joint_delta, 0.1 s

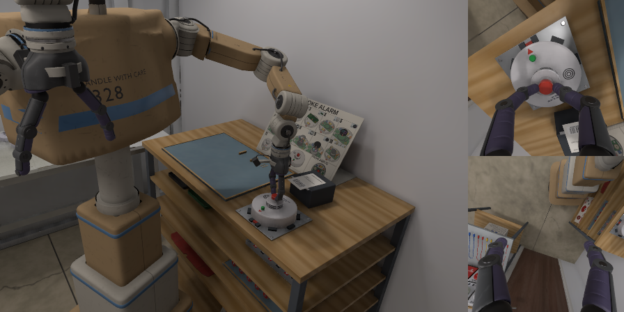R joints 151 41 -115 122 -84 46 73, 291 -289 464, 0 0 -100, 0 100 0, 126, tips 0 -74 146, 0 74 147. L joints 71 44 -96 90 -70 -14 89, 368 331 88, 0 0 -100, -71 70 0, 21, tips 0 19 145, 0 -19 146. Torso joints 679. Base. Camera 761 -565 707, -47 76 -45, 83 55 5

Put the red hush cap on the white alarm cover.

Ri500500500 L495496498489507500492486t500490496i500515495
